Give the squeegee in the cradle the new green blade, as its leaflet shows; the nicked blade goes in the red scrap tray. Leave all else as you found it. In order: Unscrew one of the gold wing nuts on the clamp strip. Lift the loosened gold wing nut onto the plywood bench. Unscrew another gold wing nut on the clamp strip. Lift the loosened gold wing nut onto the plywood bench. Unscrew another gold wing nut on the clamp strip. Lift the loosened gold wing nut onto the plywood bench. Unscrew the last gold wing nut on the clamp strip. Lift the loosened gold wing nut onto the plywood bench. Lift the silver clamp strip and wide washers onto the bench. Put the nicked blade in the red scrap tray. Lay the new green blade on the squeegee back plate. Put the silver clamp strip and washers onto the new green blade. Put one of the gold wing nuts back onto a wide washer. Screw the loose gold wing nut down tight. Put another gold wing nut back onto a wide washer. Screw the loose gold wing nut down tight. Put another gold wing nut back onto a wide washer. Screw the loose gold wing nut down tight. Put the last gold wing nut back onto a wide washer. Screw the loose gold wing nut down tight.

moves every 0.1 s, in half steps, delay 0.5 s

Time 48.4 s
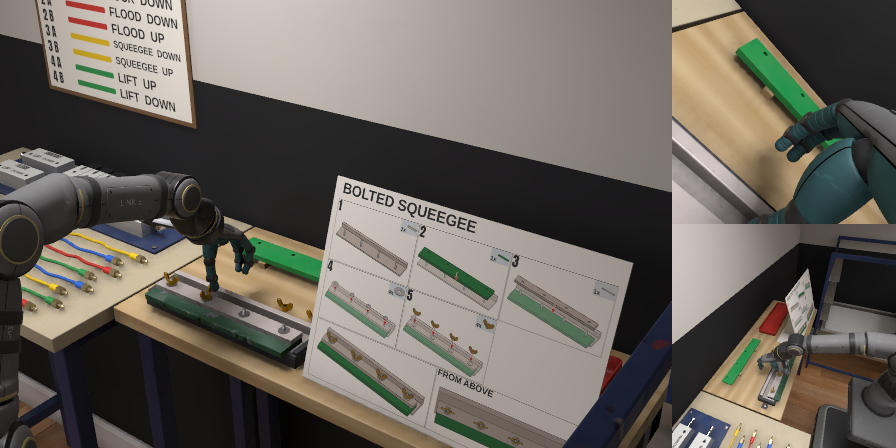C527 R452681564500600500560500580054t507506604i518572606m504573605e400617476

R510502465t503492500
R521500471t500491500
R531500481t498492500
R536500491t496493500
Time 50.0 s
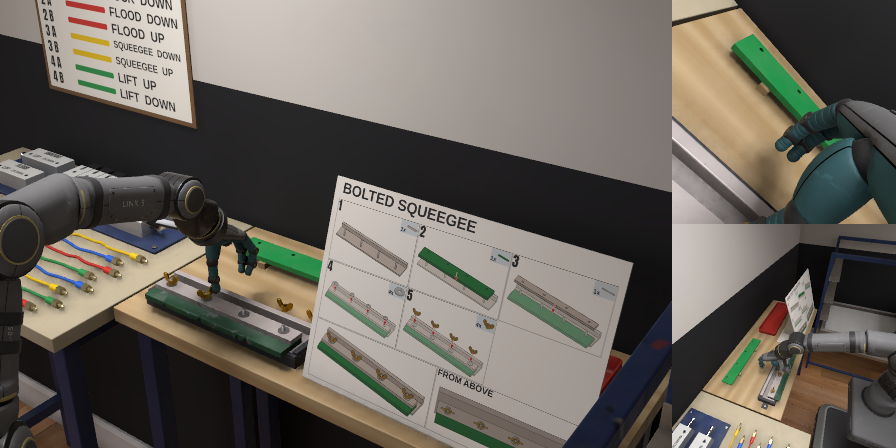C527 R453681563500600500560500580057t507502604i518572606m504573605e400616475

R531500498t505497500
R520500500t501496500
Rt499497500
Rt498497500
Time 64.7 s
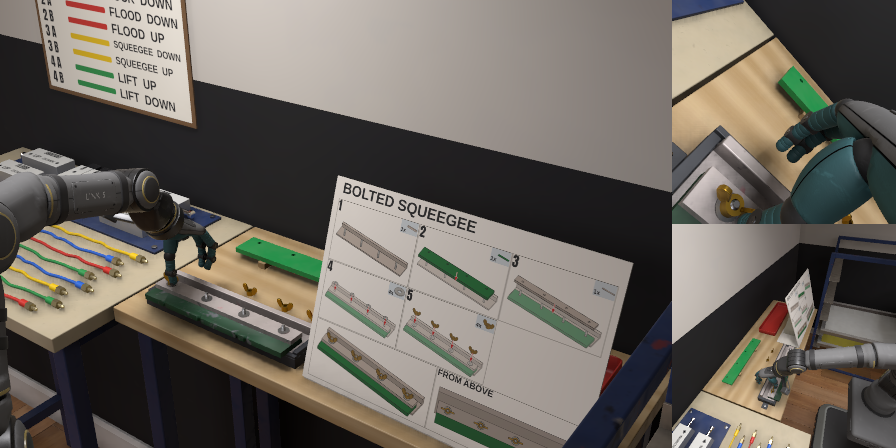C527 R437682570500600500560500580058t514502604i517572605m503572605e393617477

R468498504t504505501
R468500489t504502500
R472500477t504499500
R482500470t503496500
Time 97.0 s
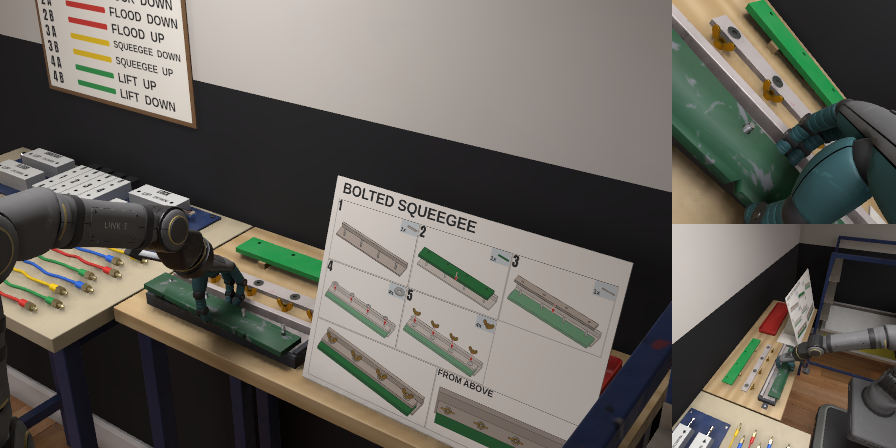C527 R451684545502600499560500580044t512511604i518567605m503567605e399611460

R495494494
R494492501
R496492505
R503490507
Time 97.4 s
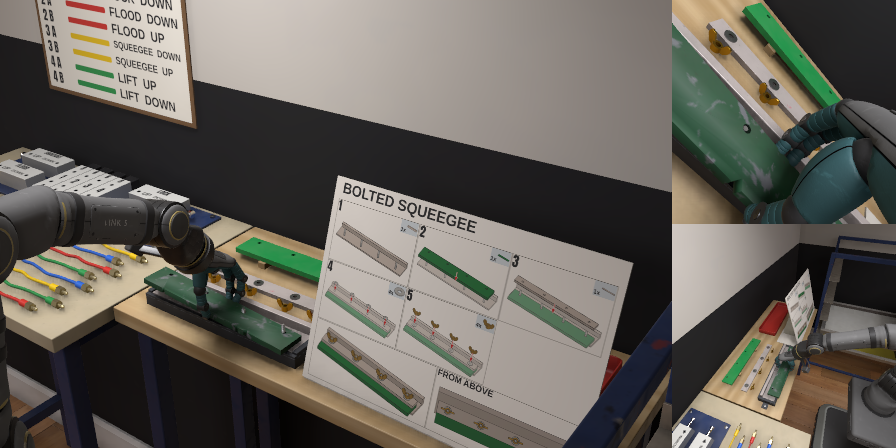C527 R451683545502600499560500580044t513511604i518566605m503567605e399611460

R506492505
R508492499
R505492494
R500492493
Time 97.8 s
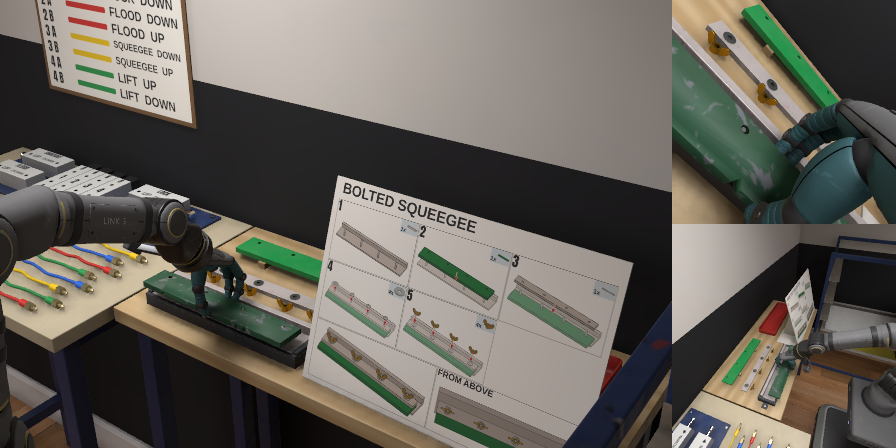C527 R451682545502600499560500580043t512511604i518567605m503567605e399610458

R496494495
R494494501
R496492505
R503492507
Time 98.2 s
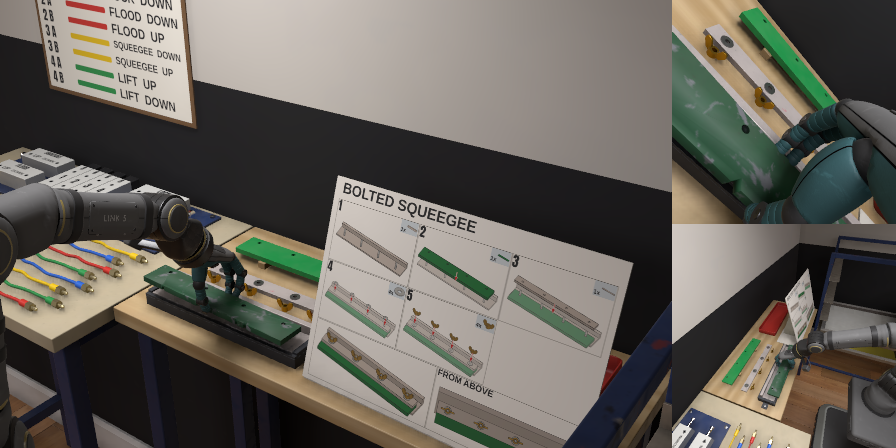C527 R451681545502600499560500580044t513511604i518567605m503567605e399610459

R506492505
R508492499
R506492495
R502492494
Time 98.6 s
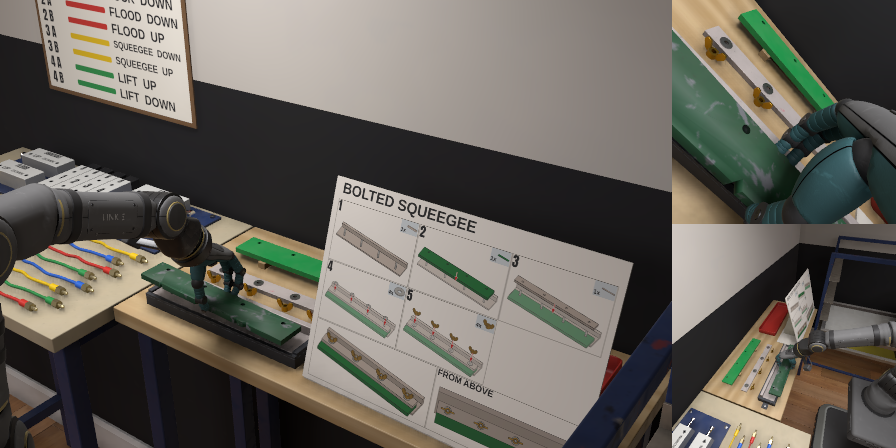C527 R451680545502600499560500580044t512511604i518567605m504568605e399610457

R498492499
hold
R499496502
hold
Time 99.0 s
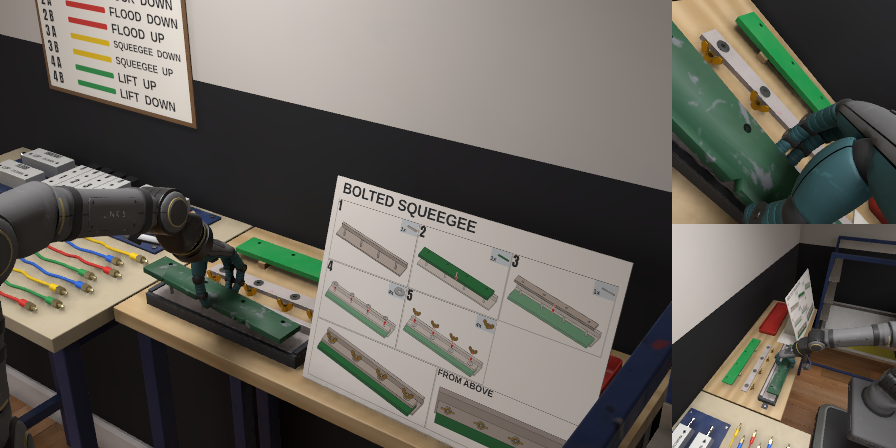C527 R451678545502600499560500580044t513511604i518567605m503567605e399610458

hold
hold
R501494498
R501490498
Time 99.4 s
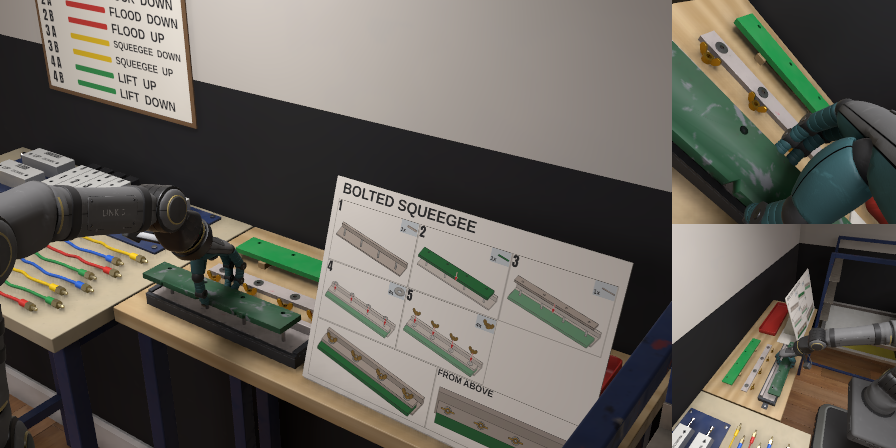C527 R451677545502600499560500580044t513511604i518567605m503567605e399610457

R502488501t501519497m500492498
R502488501
hold
hold
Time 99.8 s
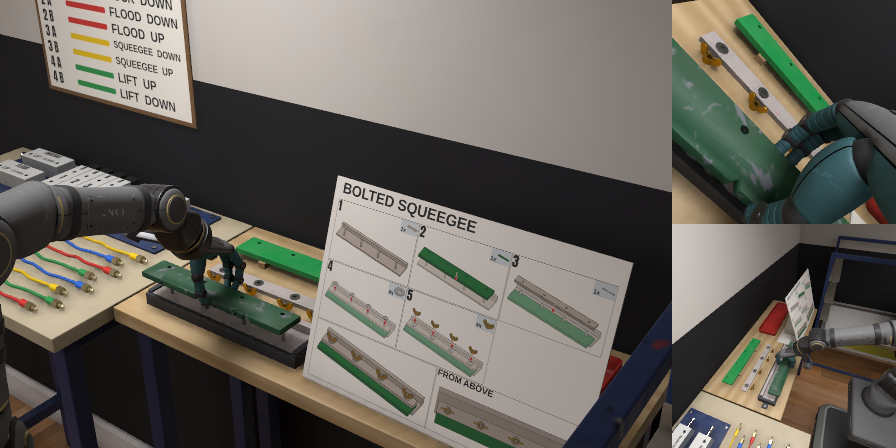C527 R451677545502600499560500580044t513511604i518567605m503567605e399610457

hold
R490486500
R476478502
R443480503
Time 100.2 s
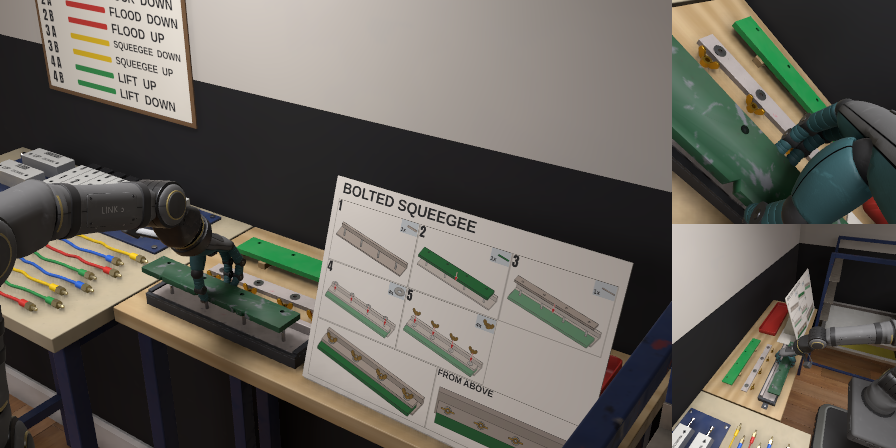C527 R451675545502600499560500580044t513511604i518567605m503567605e400610456

R415490505502500501500
R394498507500500503500
R391500507500500503500
R406500506
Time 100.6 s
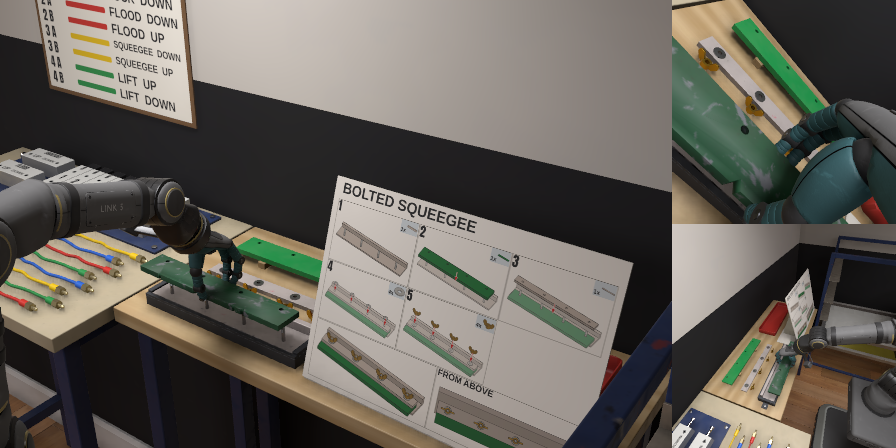C527 R450674545502600499560500580044t513511604i518567605m503567605e400610456

R429498506
R458500504
hold
hold
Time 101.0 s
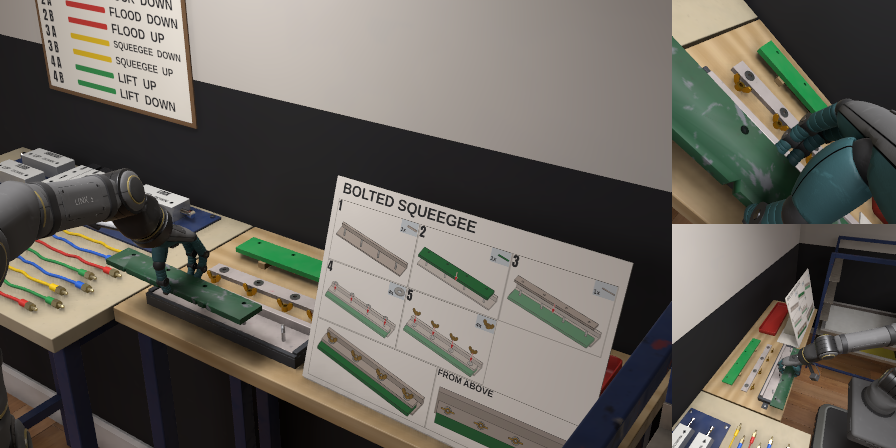C527 R434673546501600499560500580044t513511604i518567605m503567605e400609450

hold
R503496500
R503490500e507494497
R503478500e507480497
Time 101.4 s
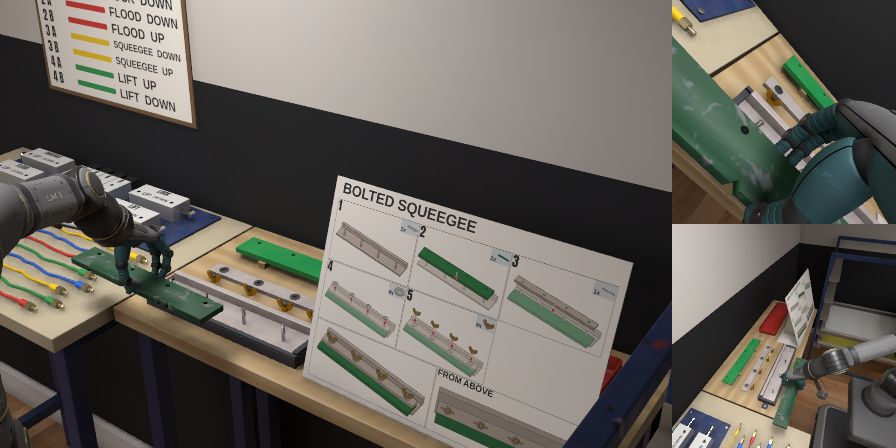C527 R422673547501600500560500580044t513511604i518566605m503567605e400609448

R500462500e504464498
R503448500502500501500e502454497
R503440500e501450496
R503440500e501450498
R501444498e500450500
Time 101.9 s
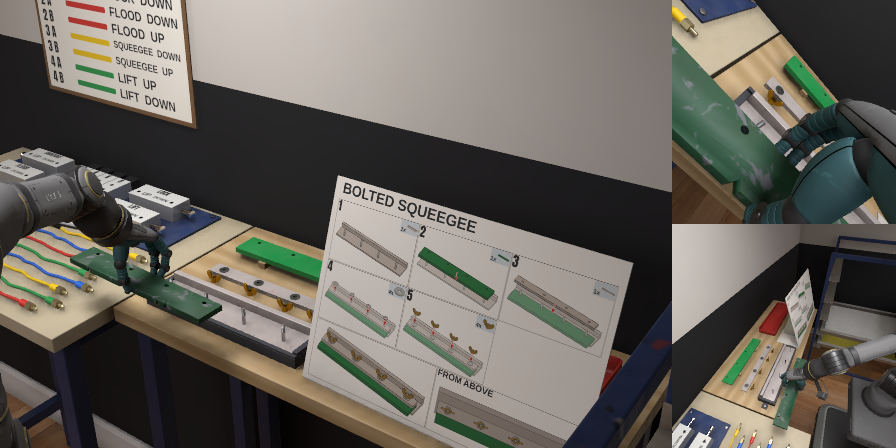C527 R422672547501600499560500580044t513511604i518567605m503567605e400608448

R500450500e500450500
R500452500e500450500
R502450501e500450500
R503448500e500450500
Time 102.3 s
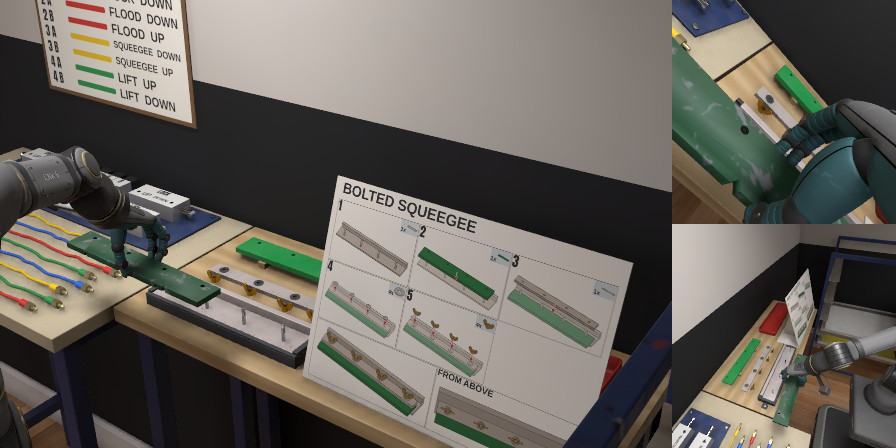C527 R422664547500600500560500580044t513511604i518566605m503567605e400602448

R503448500e500450500
R501450498e500450500
R500454500e499450502
R503464500e498452503
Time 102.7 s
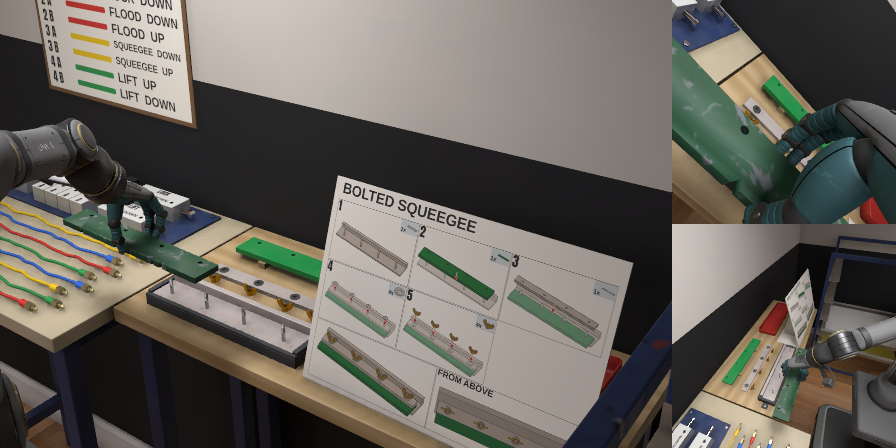C527 R422653547500600500560500580044t513511604i518566605m503567605e401590448

R503480500e499470504
hold
hold
hold
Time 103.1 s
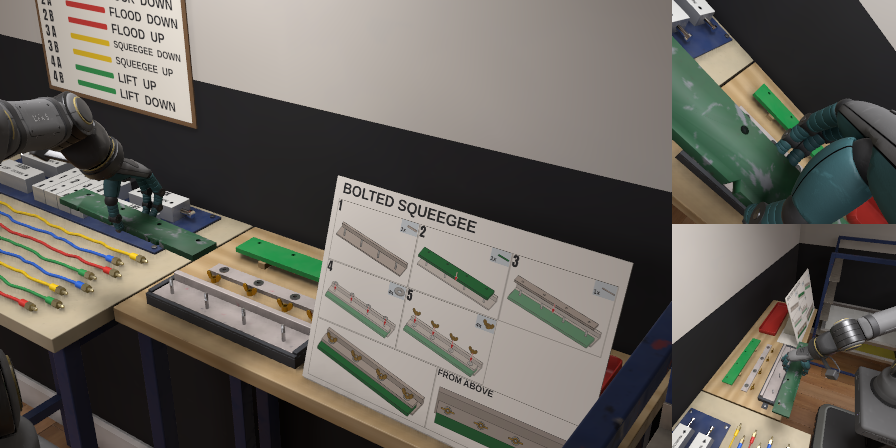C527 R422645547500600500560500580044t513511604i518566605m503567605e400583448

hold
hold
B504498500
B512493500
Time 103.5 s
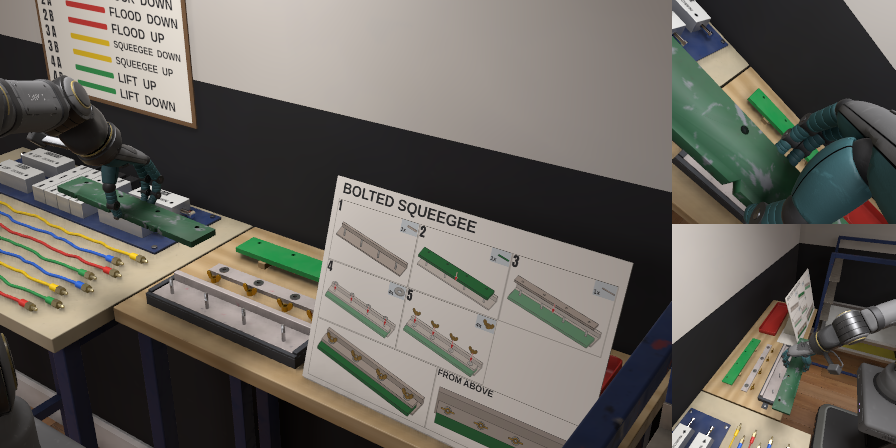C527 R422641547500600500560500580044t513511604i518566605m503567605e400577448

B523487500
B533482500
B542477499
B549473499
B554470500
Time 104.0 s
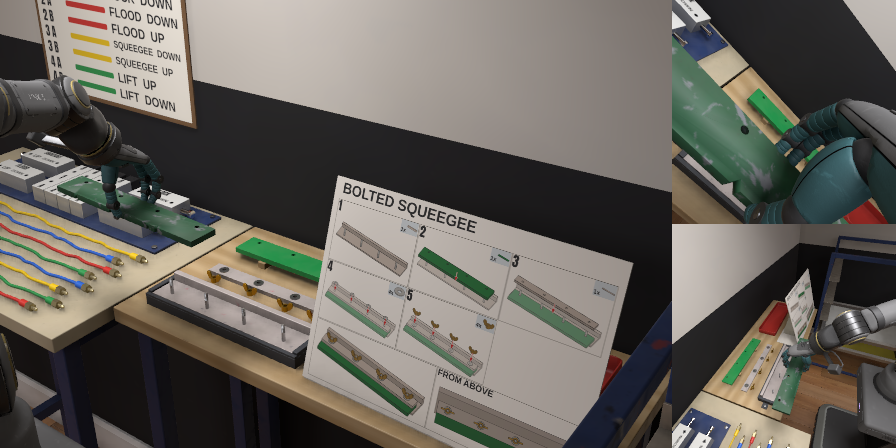C527 R422640547500600500560500580044t513511604i518566605m503567605e401577448

B557468500
B558467499
B557468499
B555470499
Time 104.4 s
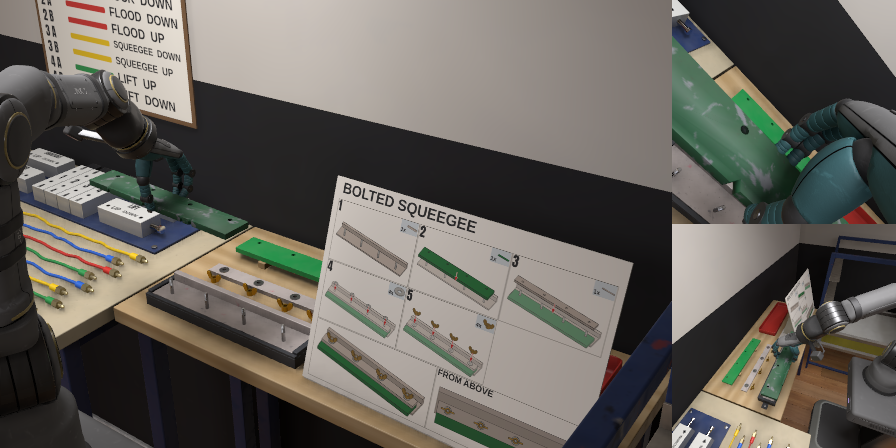C527 R439641555500600500560500580044t513511604i518566605m503567605e420577457

B550472500
B543476500
B534480500
B525486499
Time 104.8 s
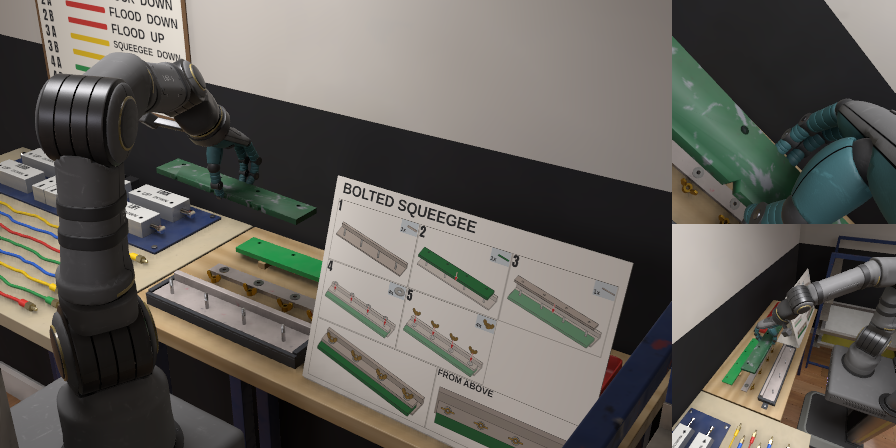C527 R461641565500600500560500580044t513511604i518566605m503567605e439577466

B515492499
hold
hold
hold
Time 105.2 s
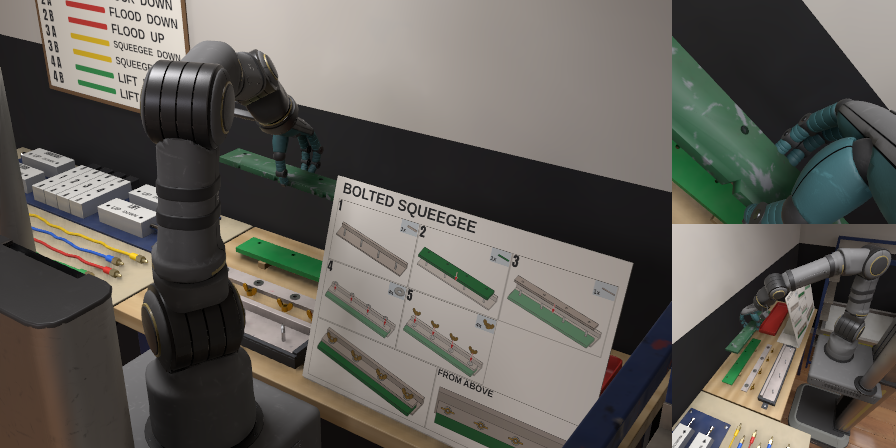C527 R484641575500600500560500580044t513511604i518566605m503567605e461577476

hold
hold
R517506490491500506500
R532514476483500513500
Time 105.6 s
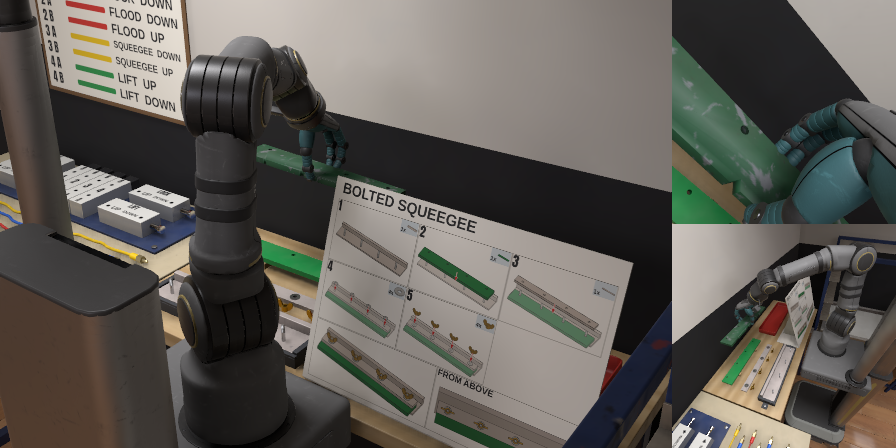C527 R492641579500600500560500580044t513511604i518566605m503567605e469577479

R554524460478500516500
R568534446477500518500
R581540435476500517500
R587542430474500519500
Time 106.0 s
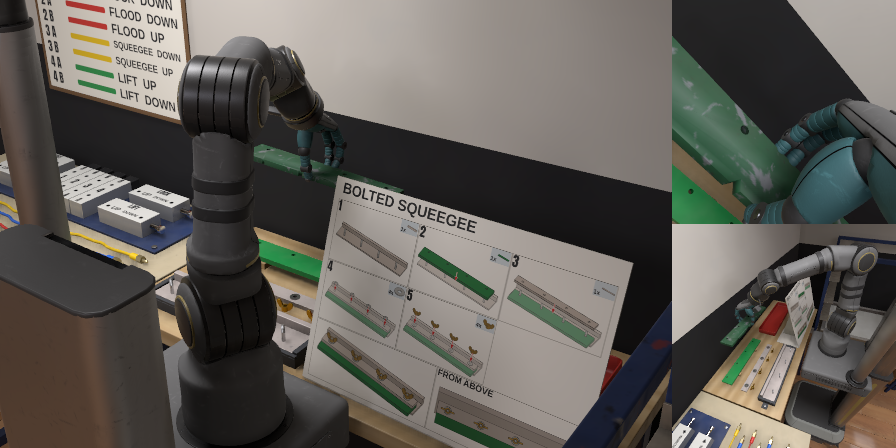C527 R491641578500600500560500580044t513511604i518566605m503567605e469577479

R590544429476500517500
R590544429477500518500
R590544429477498518500
R590542429476498517500
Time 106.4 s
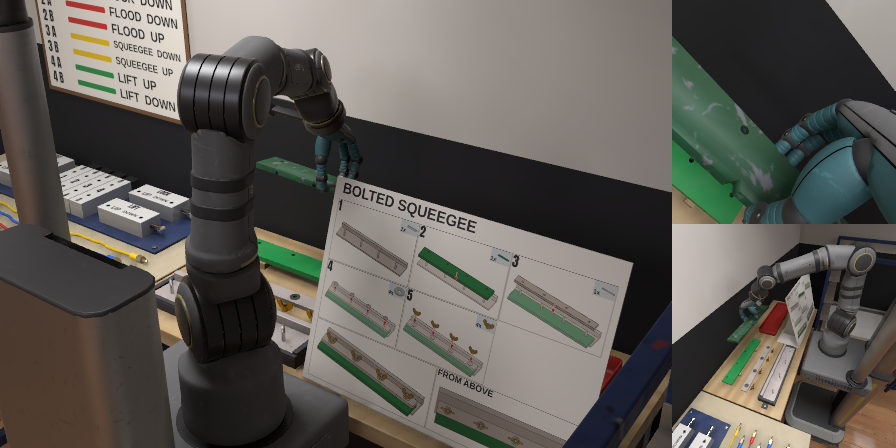C527 R499645572491599488559515579044t513511604i518567605m503567605e469577481

R591538428476498517500t500520497i499488498m501492498
R593536429477500515500
R594530427481500513500
R596526428485500511500e552538557
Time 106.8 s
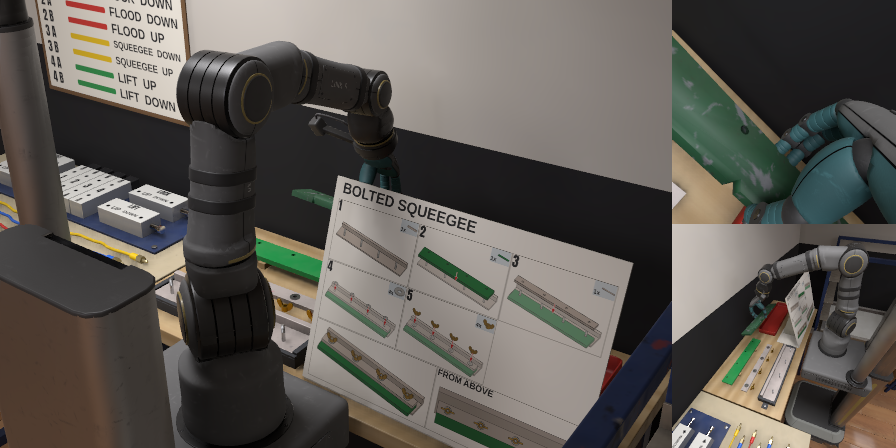C527 R514653558480594473557533575044t513511604i518567605m503567605e469578487

R597522427491500506500e557534541
R594524427e557532526
R580534437
R562544451
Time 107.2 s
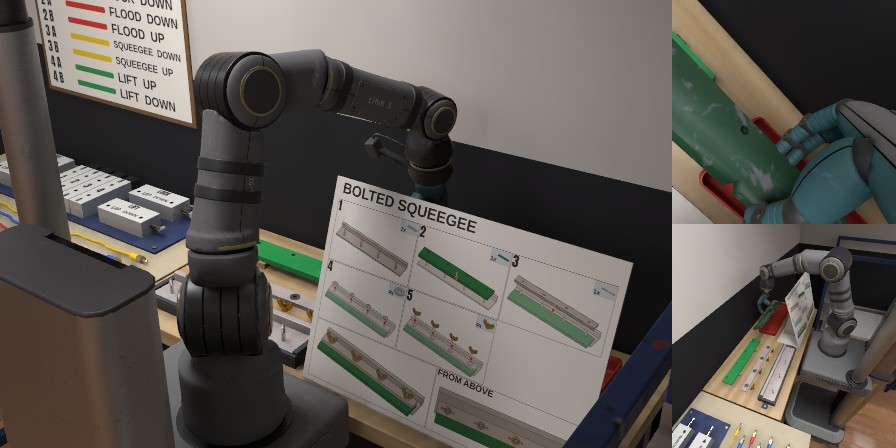C527 R530660544470586460551550570044t512511604i518567605m504567605e472582501

R537548472
R517544487
R502528497
hold
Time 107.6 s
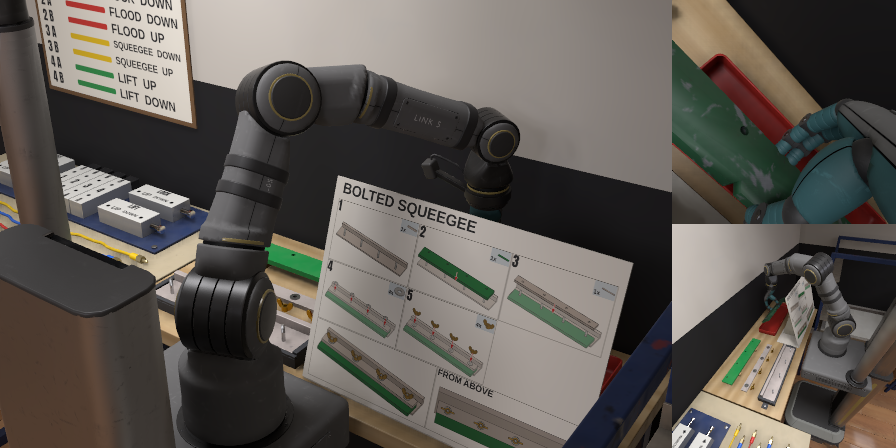C527 R547665531465582454549558566044t512511604i518567605m504567605e482589509

hold
hold
R500512503t502520497m500492498
R502528504
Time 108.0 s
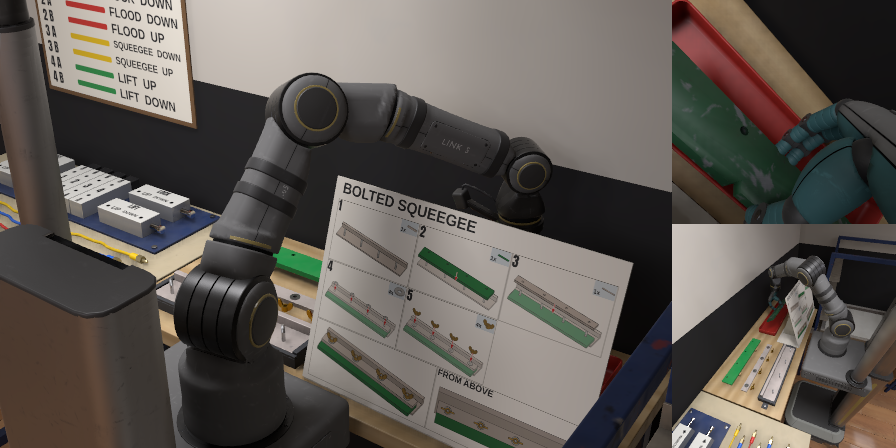C527 R556673524466582454549558566044t512511604i518566605m504567605e490593511

R501546506500498500500
R502554504
R500550503
R500538500t502515498i500491499m500494499
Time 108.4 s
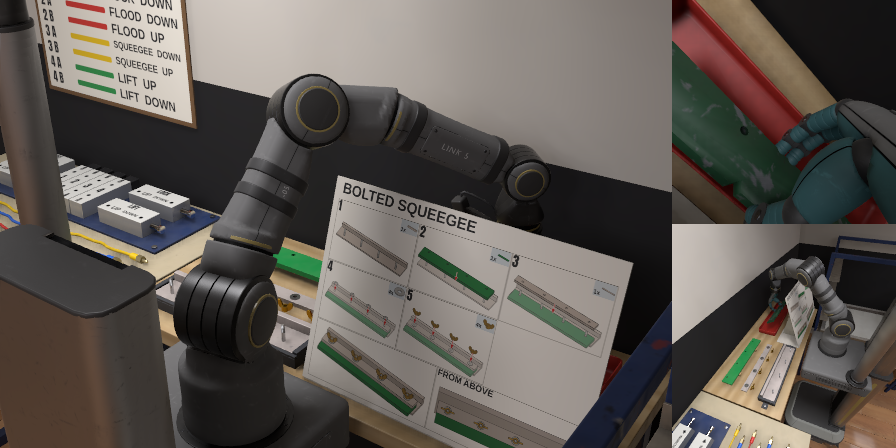C527 R556675524466582454549557566044t512511604i518566605m504567605e490593512

R500520500t500505500i500497500m500498500
Rt500499500i500501500m500501500
Ri500501500m500501500
Rt500499500i500502500m500502500
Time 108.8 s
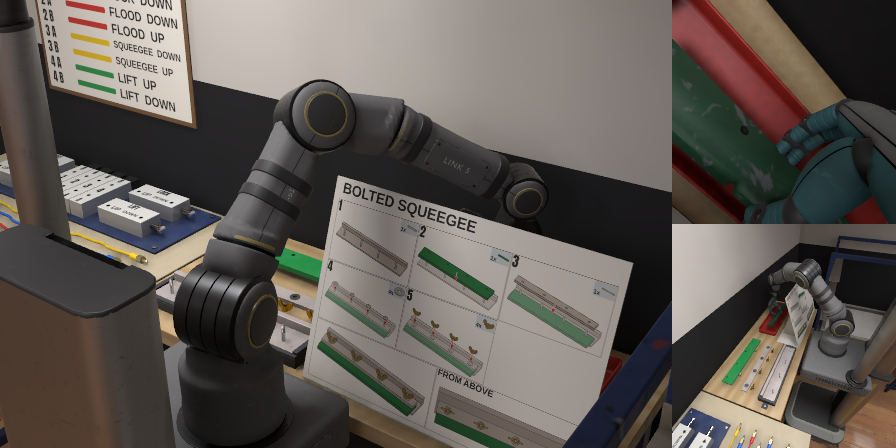C527 R556683525466582453548558566044t512511604i517567605m504567605e492596514

Rt500498500i500502500m500502500
Rt500495500i500505500m500505500
Rt500496500i500504500m500506500
Rm500506500
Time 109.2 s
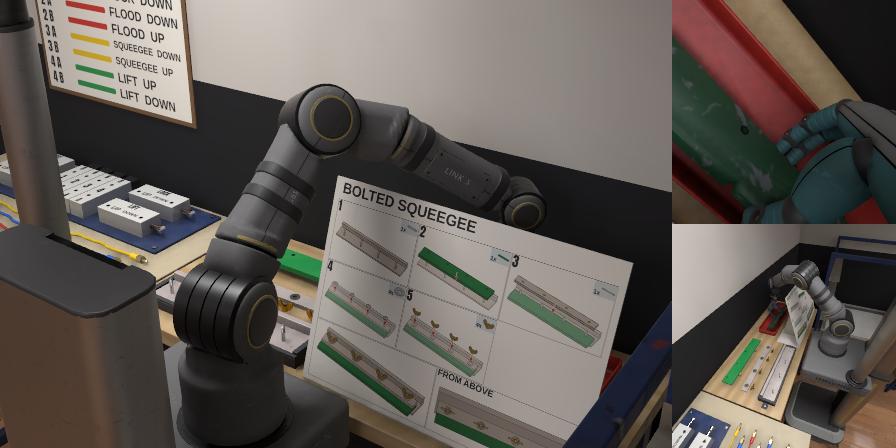C527 R556687525466582453548557566047t512509605i518568605m504569605e493598515

Rm500504500
Rm499503500
hold
Rt500501500
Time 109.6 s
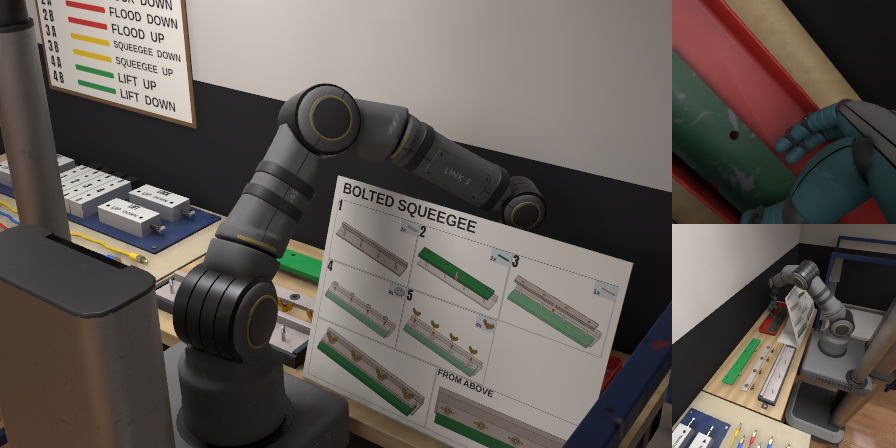C527 R556687525466582454548557566054t512506605i518572605m504572605e493598515

hold
Rm500500499
hold
R502498501m500499500
R502480501
R500456500
R497424500m500499500e478476486
R490402507e468470482
R467404526m500499500e455466480
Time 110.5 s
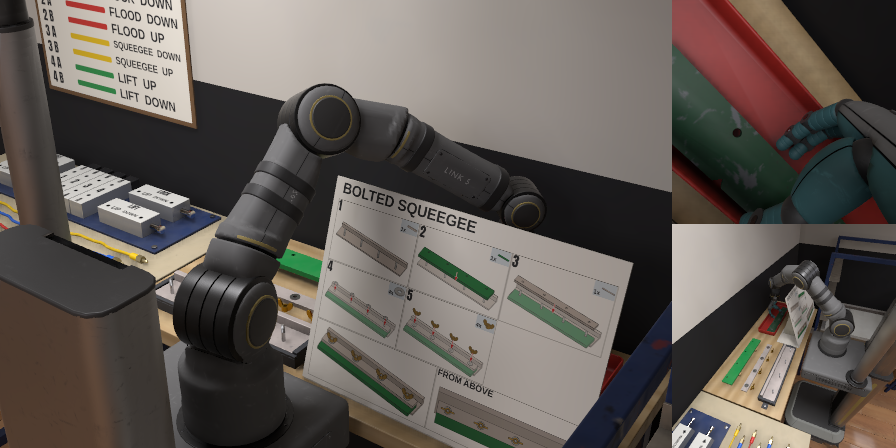C527 R556687525466582454548557566057t512505605i518573605m503576605e493597515

R441418544t500497500i500503500m500502500e445464480
R419442562500500500500
R406462573503500500500
R402474578509500494500
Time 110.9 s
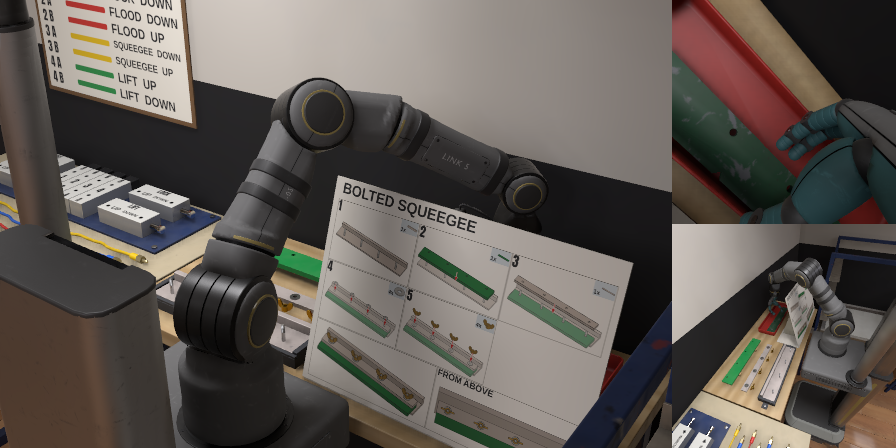C527 R555678525467582454548557566057t512505605i518573605m503575605e491595513

R401476577517500490500
R402474578519500487500
R402472578522500486500
R405470582522500486500
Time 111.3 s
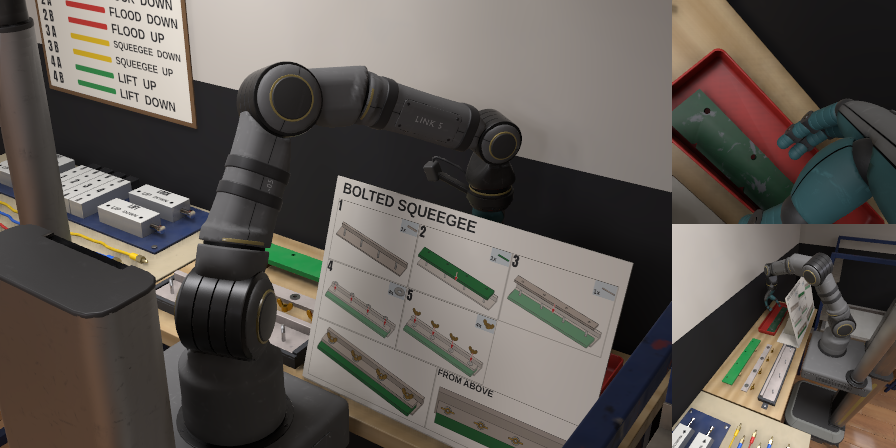C527 R544664534467582454549557567061t512503605i518576605m503576605e481588509

R406470583523500485500
R408470584522502486500
R408470584522502486500
R406470583522502486500
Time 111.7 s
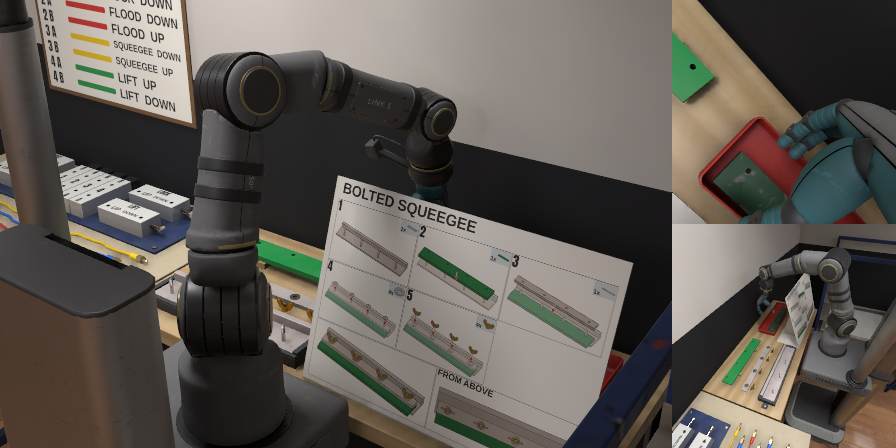C527 R526659549473589462552546572061t512502605i518576605m503577605e471582501

R406472583523500485500
R410472581523500485500
R415472577522500484500
R427478564520500485500
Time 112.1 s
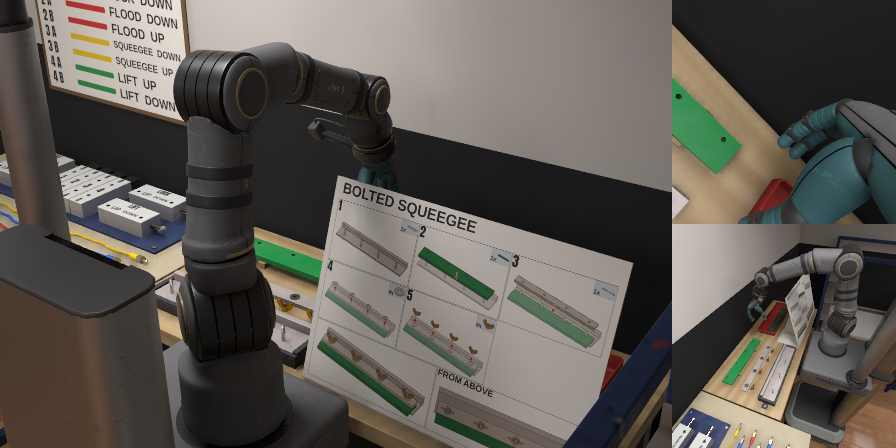C527 R509654564482595475556531577061t512502605i518576605m503577605e467579491

R443482548520500485500e477502505
R469490527516500492500
hold
hold
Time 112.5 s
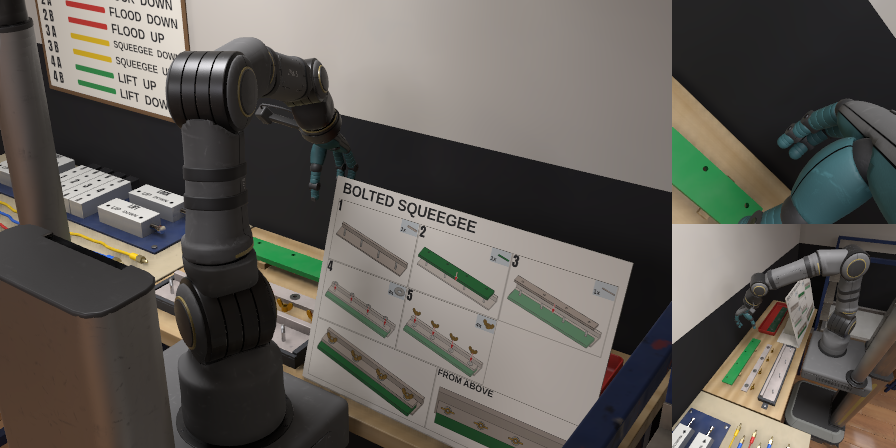C527 R493649580492599489559514580061t512502605i518576605m503577605e464578489

R503500500500500500500
hold
hold
R503506500e500508500
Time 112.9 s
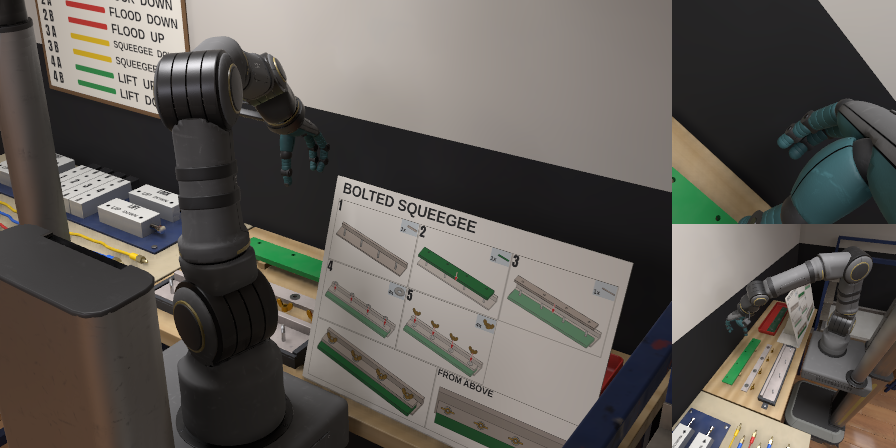C527 R483646589500600500559500580061t512502605i518576605m503577605e460579491

R503520500e500520500
R503536500e499536502
R502550501e499546502
R500558500e498550503
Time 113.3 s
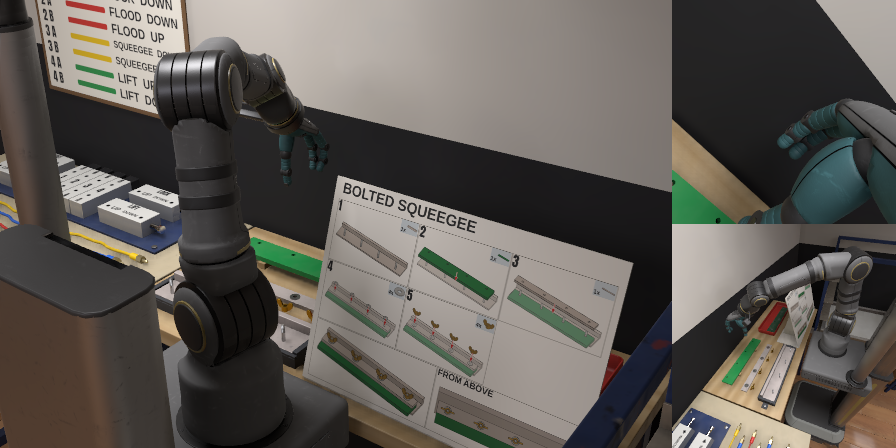C527 R483646589500600500560500580061t512502605i518576605m503577605e460579491

R503558500e498550503
R503554500e497548500
R503548500e500548500
R501546498e500548500
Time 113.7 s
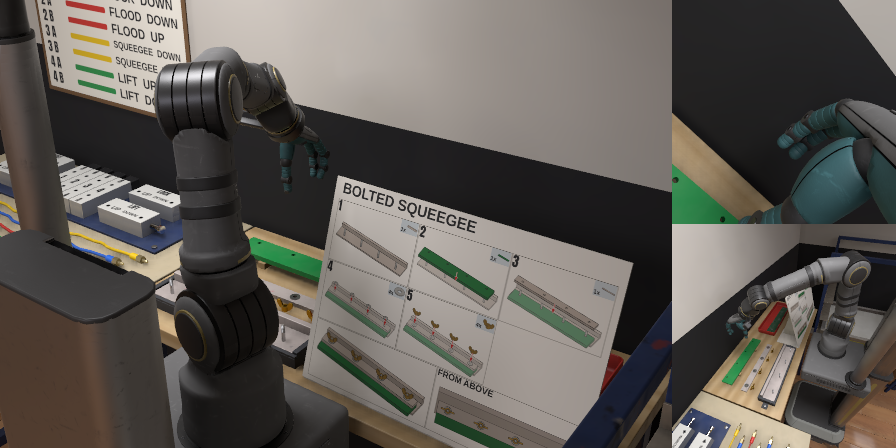C527 R483651589500600500559500580061t512502605i518576605m503577605e460582491

R501544498e501548498
R503546500e500548500
R503546500e500548500
R502546501e500548500
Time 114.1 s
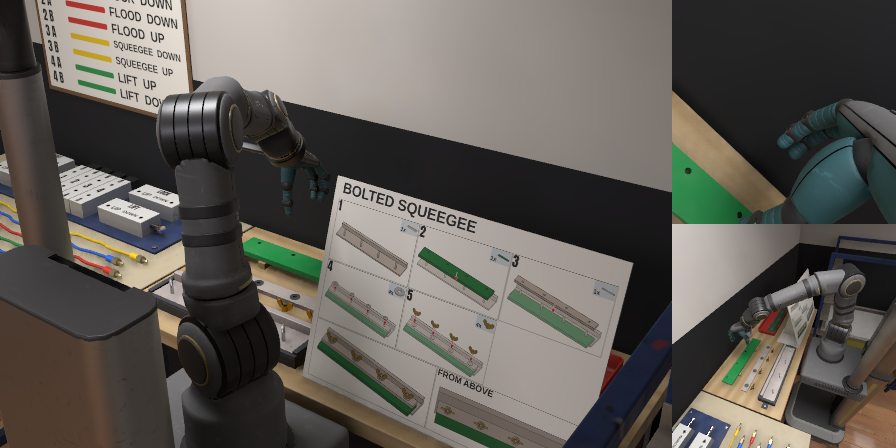C527 R483661589500600500560500580061t512502605i518576605m503577605e460591491

R500546500e500548500
R503538500e502548497
R503526500e503538495
hold
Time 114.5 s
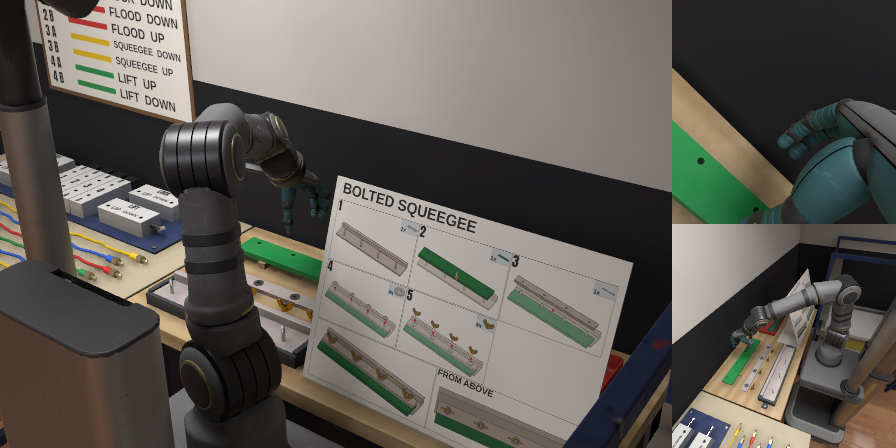C527 R483670589500600500560500580061t512502605i518576605m503577605e460600491

hold
hold
hold
hold
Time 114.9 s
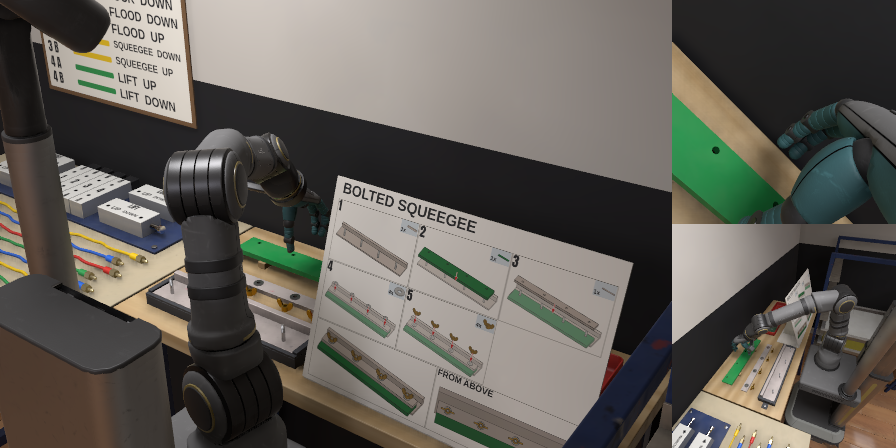C527 R483678589500600500559500580061t512502605i518576605m503577605e460609491

R502514501
R503528502
R503544502
R505550503
R504546501
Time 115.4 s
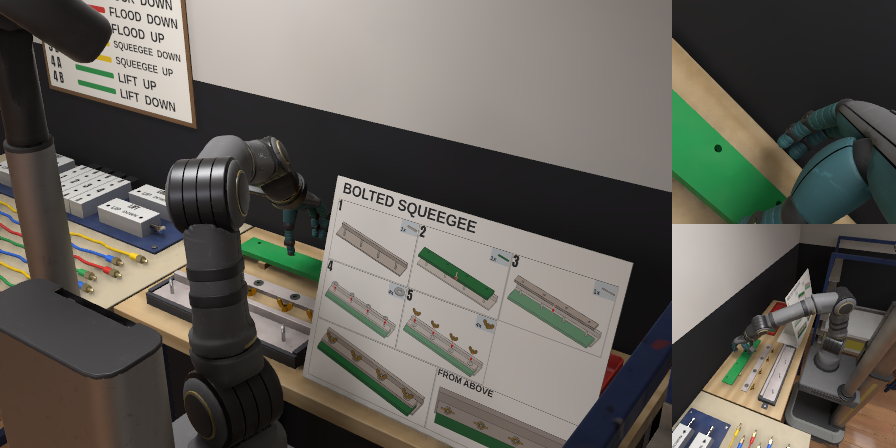C527 R483679589500600500559500580061t512502605i518576605m503577605e460611491

R503536500
R501520498
hold
hold
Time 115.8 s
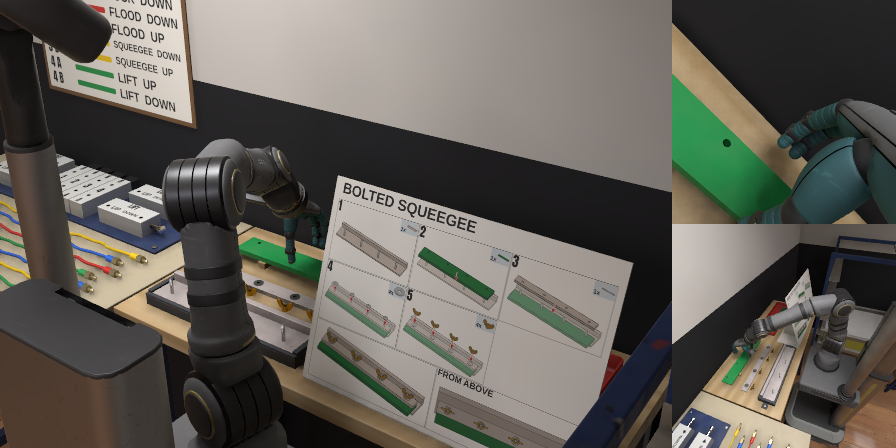C527 R483684589500600500559500580061t512502605i518576605m503577605e459612493

Rt501502500i500497500m500497500
Rt501505500i500495500m500495500
Ri500495500m500495500
Rt500505500i500495500m500495500
